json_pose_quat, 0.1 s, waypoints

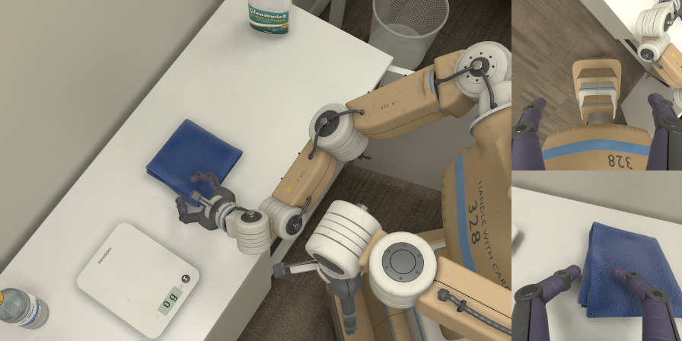R 584 -319 773, 50 -67 -55, -71 -68 19, 39, tips 0 -29 145, 0 27 147. L 362 -8 1111, -7 0 -100, 0 -100 0, 126, tips 0 75 146, 0 -74 147. Camera 490 146 1996, -5 -37 -93, -98 20 -3
{"right": {"position": [0.584, -0.319, 0.773], "rotation": [0.259, 0.827, -0.303, 0.396], "gripper": 0.039, "thumb": [0.000, -0.029, 0.145], "index": [0.000, 0.027, 0.147]}, "left": {"position": [0.362, -0.008, 1.111], "rotation": [0.001, -0.999, 0.000, 0.035], "gripper": 0.126, "thumb": [0.000, 0.075, 0.146], "index": [0.000, -0.074, 0.147]}}

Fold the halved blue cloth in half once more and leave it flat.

{"right": {"position": [0.583, -0.319, 0.756], "rotation": [0.259, 0.827, -0.302, 0.396], "gripper": 0.044, "thumb": [0.000, -0.031, 0.146], "index": [0.000, 0.031, 0.147]}, "left": {"rotation": [-0.001, -0.999, 0.000, 0.033]}}
